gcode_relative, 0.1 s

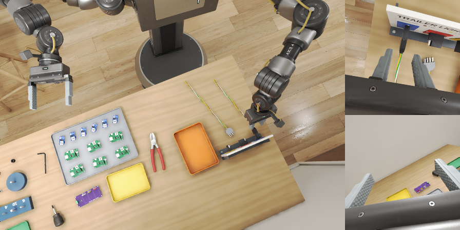R 427 -532 370, 97 -23 -7, -24 -96 -15, 110. L 676 160 103, 34 2 -94, 7 -100 0, 36. Camera 723 -227 1099, -19 6 -98, 31 95 0

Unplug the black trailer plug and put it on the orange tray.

T2 G91 G1 X2.7 Y0.4 Z-7.5 A0.0 B0.0 C0.5 S24.1
